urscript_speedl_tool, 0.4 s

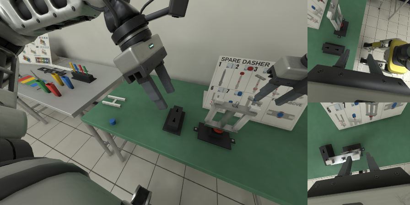R 350 202 235, 9 96 25, 93 1 -38, 42. L 28 154 190, 48 85 -20, -38 0 -93, 54. Base. Head 24 43. Camera 456, 0 68 73, 100 0 0

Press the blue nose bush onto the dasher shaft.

speedl(in_tool([-0.007, 0.123, 0.012, 0.00, 0.00, 0.00]), a=5) # right
rq_move(157) # right
speedl(in_tool([-0.217, -0.022, 0.029, 0.00, 0.09, 0.00]), a=5) # left
rq_move(130) # left
set_base([0.000, 0.000, 0.000])
set_head([0.00, 0.00])
